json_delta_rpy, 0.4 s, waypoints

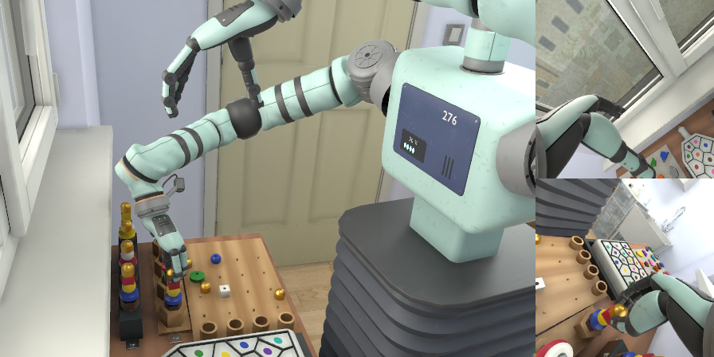R 486 -147 124, 0 -1 -100, -23 97 0, 15, tips 12 26 104, 20 53 105, 5 54 105. L 482 84 530, 0 0 -100, -100 0 0, 81, tips 13 10 103, 18 -89 104, 3 -90 105. Base. Camera 637 590 705, -36 -82 -45, -93 37 8

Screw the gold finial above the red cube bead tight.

{"right": {"position": {"x": -1.5, "y": -0.8, "z": -0.9}, "rotation": {"roll": 0.1, "pitch": -0.4, "yaw": -46.9}, "grip": 0.00, "thumb": {"thumb_x": 2.9, "thumb_y": 18.0, "thumb_z": -6.0}, "index": {"index_x": -1.8, "index_y": -10.3, "index_z": -3.0}, "middle": {"middle_x": -1.0, "middle_y": -8.0, "middle_z": -3.0}}, "left": {"position": {"x": -0.3, "y": -0.4, "z": 0.2}, "rotation": {"roll": 0.1, "pitch": 0.0, "yaw": 0.0}}, "base": {"forward": -0.1, "left": 0.0, "turn_left": 0.0}}
